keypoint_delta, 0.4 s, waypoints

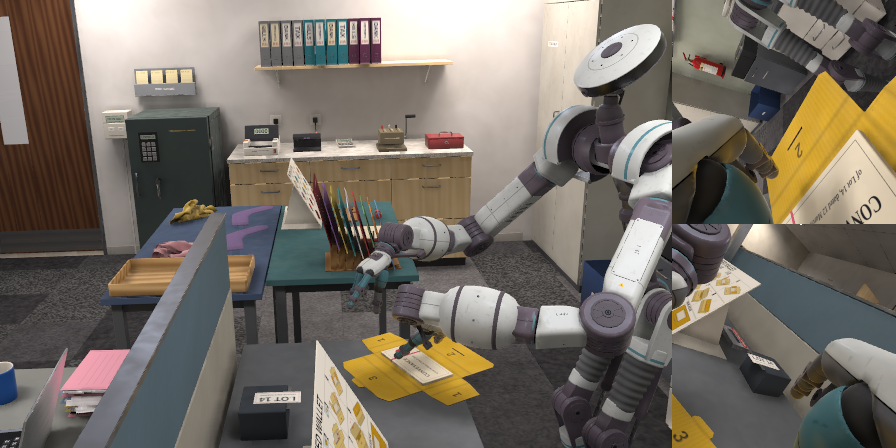R 58 762 1750, -27 90 -35, -54 -44 -72, 85, tips 21 -13 152, 22 129 153, 8 54 93. L 206 850 1669, -29 82 49, -84 3 -55, 82, tips 22 12 152, 21 -125 154, 9 -54 93. Base. Camera 1714, -1 28 96, 100 3 0

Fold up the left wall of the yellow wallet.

R500500500503502503498498496t500500500i501500500m500500500 L519487487506512465474491512t500501500i500496498m500500499 B500500500
